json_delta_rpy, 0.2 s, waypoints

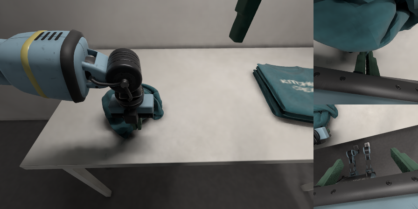R 399 -166 1156, 0 0 -100, 0 -100 0, 110. L 469 57 850, 3 -2 -100, -3 -100 2, 4. Base. Head -1 47. Camera 223 -1 1214, 68 -1 -73, -2 -100 0

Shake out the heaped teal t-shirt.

{"right": {"position": {"x": -0.1, "y": -0.1, "z": 0.0}}, "left": {"position": {"x": 10.2, "y": 9.9, "z": 41.4}, "rotation": {"roll": 0.1, "pitch": -2.3, "yaw": -2.2}, "grip": 0.00}, "base": {"forward": -0.3, "left": -0.1, "turn_left": 0.0}}
